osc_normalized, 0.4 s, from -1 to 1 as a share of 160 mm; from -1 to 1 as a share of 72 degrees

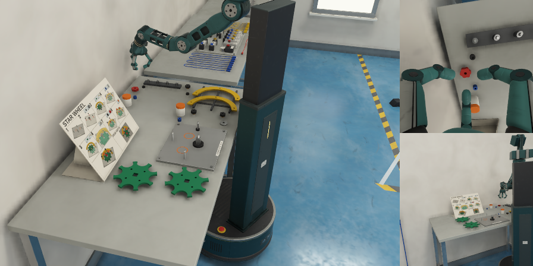R 667 115 124, 1 3 -100, -99 12 -1, 46, tips 0 -32 136, 27 15 136, -27 15 136. Base. Camera -975 1382 1053, 56 -61 -56, -73 -68 2

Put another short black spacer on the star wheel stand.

[-0.003, 0.001, -0.061, 0.000, 0.000, 0.000, 0.38, 0.000, 0.000, 0.000, 0.000, 0.000, 0.000, 0.000, 0.000, 0.000, 0.000, 0.000, -0.001]
